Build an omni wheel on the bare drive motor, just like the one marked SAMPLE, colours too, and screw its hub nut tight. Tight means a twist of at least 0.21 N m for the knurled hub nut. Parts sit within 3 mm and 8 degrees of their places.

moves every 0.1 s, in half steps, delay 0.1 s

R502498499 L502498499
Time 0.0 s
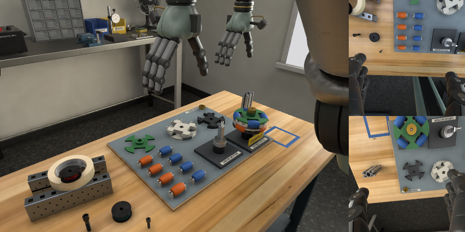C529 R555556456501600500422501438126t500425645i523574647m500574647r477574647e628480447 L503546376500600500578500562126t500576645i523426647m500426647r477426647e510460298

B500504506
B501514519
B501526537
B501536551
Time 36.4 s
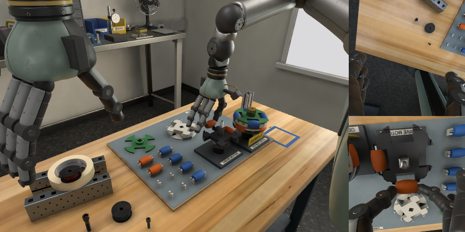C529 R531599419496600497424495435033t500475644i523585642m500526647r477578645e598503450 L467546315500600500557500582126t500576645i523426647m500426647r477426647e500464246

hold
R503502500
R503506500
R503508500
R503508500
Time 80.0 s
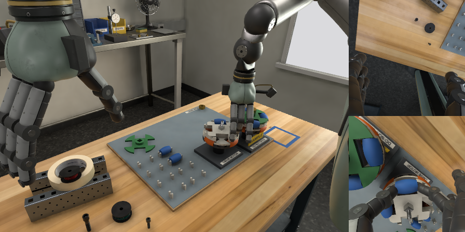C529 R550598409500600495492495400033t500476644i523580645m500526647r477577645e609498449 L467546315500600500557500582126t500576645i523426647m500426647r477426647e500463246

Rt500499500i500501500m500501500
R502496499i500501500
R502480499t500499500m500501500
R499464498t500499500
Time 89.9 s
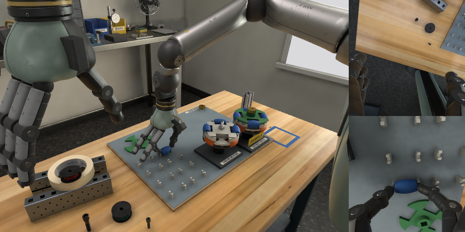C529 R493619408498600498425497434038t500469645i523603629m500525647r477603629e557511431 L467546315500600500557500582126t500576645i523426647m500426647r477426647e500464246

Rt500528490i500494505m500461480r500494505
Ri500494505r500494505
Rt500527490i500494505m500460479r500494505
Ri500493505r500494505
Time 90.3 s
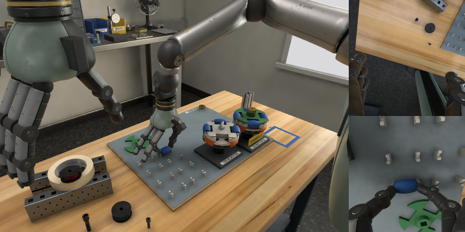C529 R493619408497600498425497434034t500473644i523597634m500524647r477597634e557511431 L467546315500600500557500582126t500576645i523426647m500426647r477426647e500464246

Rt500526490i500493505r500493505
Ri500494504
Ri500494504m500459478
R503498500r500498501
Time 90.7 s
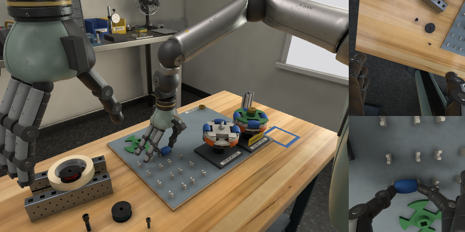C529 R493619408497600498425497434034t500474644i523589640m500525647r477590640e558511431 L467546315500600500557500582126t500576645i523426647m500426647r477426647e500464246

R503484500
R504466499500502500500i500499500r500497501
R514442498500512500500r500497502
R527424495498524501500i500499500r500496502
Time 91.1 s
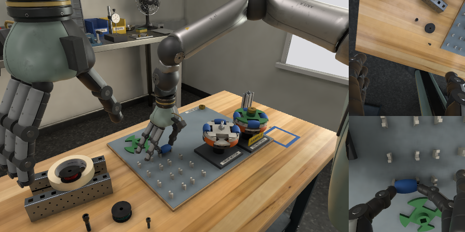C529 R493616408498600498425497434033t500474644i523585643m500525647r477587641e558510432 L467546315500600500557500582126t500576645i523426647m500426647r477426647e500464246

R552416490498536501500i500497501r500496502
R576420485498546501500i500496502r500498501e563458528
R595430482498552501500i500496502r500497501e573464533
R605444478497554500500i500496502e577476534
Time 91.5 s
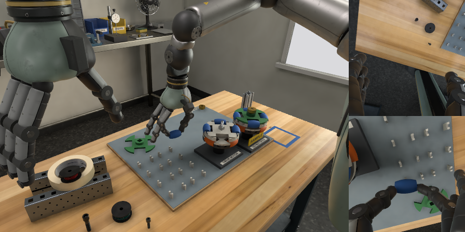C529 R503599405496600499410495456033t500474644i523582643m500525647r477582643e570501437 L467546315500600500557500582126t500576645i523426647m500426647r477426647e500464246

R608460479497552500500e574480529
R605474478499548498500r500497501e570472517
R595488479499540498500e557476512
R579502482499530498500e543494513
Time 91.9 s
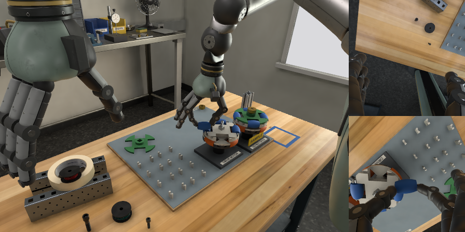C529 R526590401494600500400494493033t500474644i523578645m500525647r477579644e587495443 L467546315500600500557500582126t500576645i523426647m500426647r477426647e500464246

R553518489499518498500
R526528494499508498500
R510520497
hold
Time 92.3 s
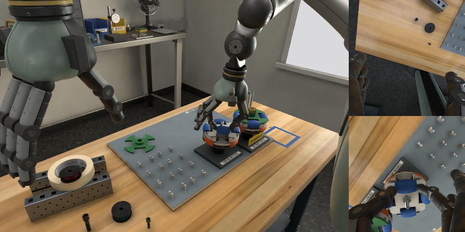C529 R538593398494600500401494509033t500474644i523578645m500525647r477578645e593496445 L467546315500600500557500582126t500576645i523426647m500426647r477426647e500463246

hold
hold
hold
R500502500500498500500
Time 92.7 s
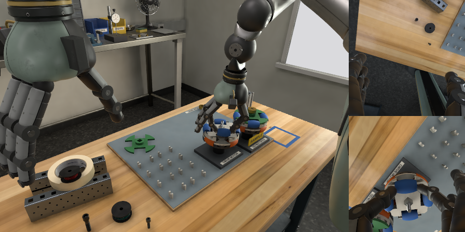C529 R538594398494600500401494509033t500474644i523578645m500525647r477578645e593496445 L467546315500600500557500582126t500576645i523426647m500426647r477426647e500463246

R500506500
R502506499501498502500
R502506499
R503506500
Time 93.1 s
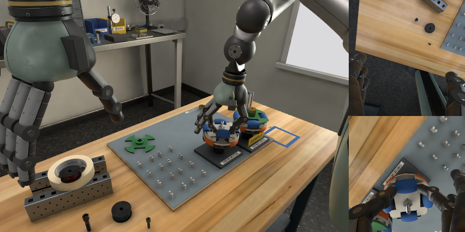C529 R538595398494600500400494508033t500474644i523578645m500525647r477578645e592497446 L467546315500600500557500582126t500576645i523426647m500426647r477426647e500463246

R503506500
R502508499
R502508499
R502508499
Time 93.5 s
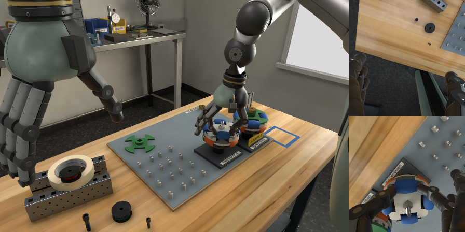C529 R538597398494600501400494507033t500474644i523578645m500525647r477578645e591498446 L467546315500600500557500582126t500576645i523426647m500426647r477426647e500463246

R502506499
hold
hold
R503498500500498500500t500519493m500467485
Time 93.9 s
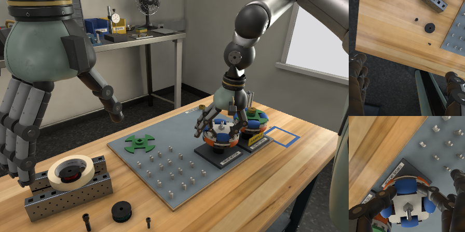C529 R538598398494600501400494507033t500474644i523578645m500525648r477578645e591499446 L467546315500600500557500582126t500576645i523426647m500426647r477426647e500463246

Rt500507498m500488496
Rt500499500m500501500
R502496499
R502480499t500499500m500501500
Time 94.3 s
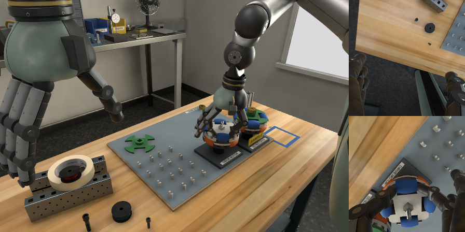C529 R538598398494600500400494507036t500473644i523578645m500526648r477578645e591499446 L467546315500600500557500582126t500576645i523426647m500426647r477426647e500463246

R496466501t500498500i500503499m500502500r500503499
R474468509500492500500t500494500i500513493m500505499r500513493
R443480520499482498500t500493500i500517490m500506499r500514492e474488485
R418494528500474497500t500495500i500516489m500504499r500514492e453492479
